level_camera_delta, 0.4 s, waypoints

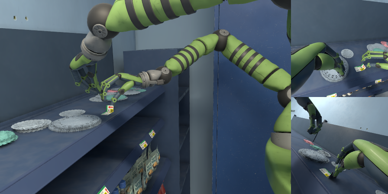R -144 195 904, -64 69 -34, -66 -72 -21, 25, tips 15 21 147, 23 61 144, 6 61 144. L -150 119 735, 16 83 54, 95 1 -30, 0, tips 15 -35 146, 23 -45 144, 6 -45 143. Camera 1382, -1 20 98, 100 4 0

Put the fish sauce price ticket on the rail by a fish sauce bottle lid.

R501505492531451496499t500500500i500500500m499500501 L500499496499500500500t500496500i500502499m500501500
